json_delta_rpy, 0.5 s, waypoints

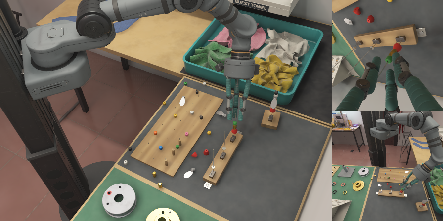R 585 -274 932, -28 -50 -82, 33 75 -57, 26. Base. Camera 185 -996 1908, 14 64 -75, 95 -31 -9

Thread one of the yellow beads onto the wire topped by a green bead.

{"arm": {"position": {"x": -45.9, "y": 27.6, "z": 33.4}, "rotation": {"roll": 11.0, "pitch": -5.1, "yaw": 1.3}}}
